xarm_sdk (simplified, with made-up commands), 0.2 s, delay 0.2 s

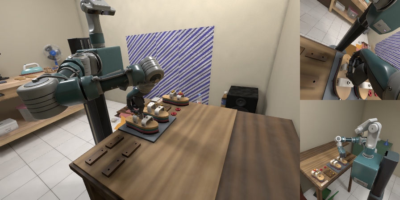R 378 -191 95, 1 0 -100, -92 38 -1, 0, tips 18 39 104, 21 52 105, 6 44 73, -10 40 65, -21 39 59. Base. Camera 698 -644 390, -44 81 -39, 89 45 -9
arm.set_servo_cartesian([378.5, -190.7, 94.5, -179.2, 0.3, -112.4])
arm.set_gripper_position(0)
arm.move_thumb(17.8, 39.4, 103.8)
arm.move_index(21.2, 51.6, 104.8)
arm.move_middle(6.1, 43.6, 72.7)
arm.move_ring(-10.2, 40.0, 65.3)
arm.move_little(-21.1, 39.2, 58.7)
base.move(0.0, 0.0, 0.0)

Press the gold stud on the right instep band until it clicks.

arm.set_servo_cartesian([377.4, -190.6, 73.5, -179.4, 0.2, -112.4])
arm.set_gripper_position(2)
arm.move_thumb(18.9, 48.6, 99.8)
arm.move_index(20.9, 45.2, 101.6)
arm.move_middle(6.1, 43.5, 69.3)
arm.move_ring(-9.9, 40.2, 61.7)
arm.move_little(-20.3, 39.2, 55.9)
base.move(0.0, -0.1, 0.0)
